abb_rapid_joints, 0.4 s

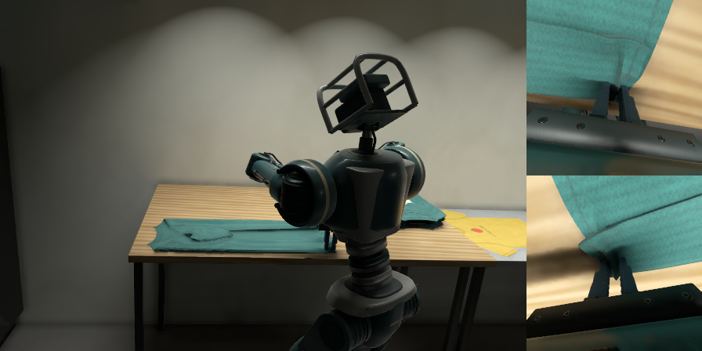R joints 92 57 -113 108 -97 69 -94, 423 -268 17, 1 0 -100, 55 84 0, 16. L joints 89 -17 -109 99 -95 71 83, 231 -144 17, 0 -1 -100, -55 -83 1, 16. Torso joints 400. Base. Camera -721 1010 695, 73 -62 -28, -63 -77 7
T_ROB_R: MoveAbsJ [91.8,56.6,-113.0,108.3,-96.6,69.2,-93.9], vmax, fine, tool0;
T_ROB_R: g_MoveTo 15.9;
T_ROB_L: MoveAbsJ [88.7,-16.8,-109.4,98.8,-94.6,70.8,83.1], vmax, fine, tool0;
T_ROB_L: g_MoveTo 15.8;
Set_torso [399.5];
Set_base [0.0,0.0,0.0];

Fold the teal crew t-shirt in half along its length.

T_ROB_R: MoveAbsJ [91.3,55.7,-113.0,107.4,-96.4,68.9,-93.9], vmax, fine, tool0;
T_ROB_R: g_MoveTo 8.7;
T_ROB_L: MoveAbsJ [88.6,-16.2,-109.8,99.0,-94.7,70.5,82.5], vmax, fine, tool0;
T_ROB_L: g_MoveTo 8.9;
Set_base [0.0,-0.1,0.0];
